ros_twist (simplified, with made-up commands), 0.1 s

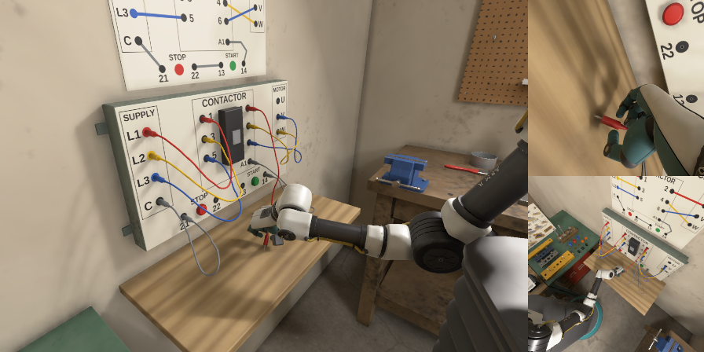R 527 -394 20, -6 -41 -91, 99 -13 0, 11, tips 17 28 107, 18 66 108, 6 43 74, -10 40 66, -22 39 59. Base. Camera 348 306 549, 23 -88 -41, -97 -25 -2

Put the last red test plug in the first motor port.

twist: {linear: {x: 0.000, y: 0.000, z: 0.000}, angular: {x: 0.00, y: 0.00, z: 0.00}}
gripper: {position: 0.011}
thumb: {thumb_x: 0.000, thumb_y: 0.000, thumb_z: 0.000}
index: {index_x: 0.000, index_y: 0.000, index_z: 0.000}
middle: {middle_x: 0.000, middle_y: 0.000, middle_z: 0.000}
ring: {ring_x: 0.000, ring_y: 0.000, ring_z: 0.000}
little: {little_x: 0.000, little_y: 0.000, little_z: 0.000}
cmd_vel: {linear: {x: 0.000, y: 0.000}, angular: {z: 0.00}}
